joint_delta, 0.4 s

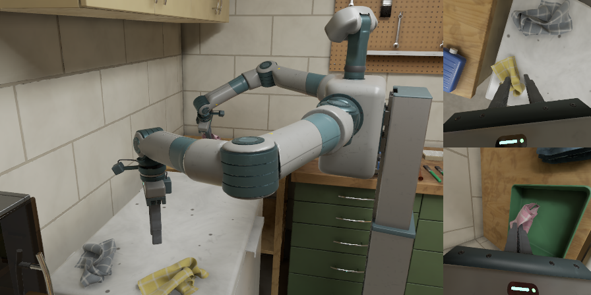R joints 100 28 -126 73 -107 83 -142, 765 -416 137, 16 -62 -77, -12 77 -63, 3. L joints 97 82 -102 112 -91 85 70, 474 521 142, 0 0 -100, 64 -77 0, 39. Torso joints 764. Base. Camera -35 1243 665, 38 -87 -30, -91 -40 1

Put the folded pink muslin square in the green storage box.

R497517562508573484527498 B500500500
